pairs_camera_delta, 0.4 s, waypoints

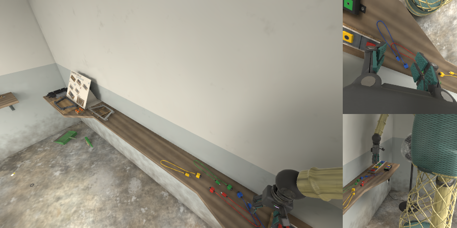R 381 400 629, 1 78 63, -87 -30 39, 71. Head 49 36. Camera 873, 0 -81 -59

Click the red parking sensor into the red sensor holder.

position x=-49 y=-16 z=+68 rotation rx=+5.2 ry=-24.9 rz=-17.6 grip=-31
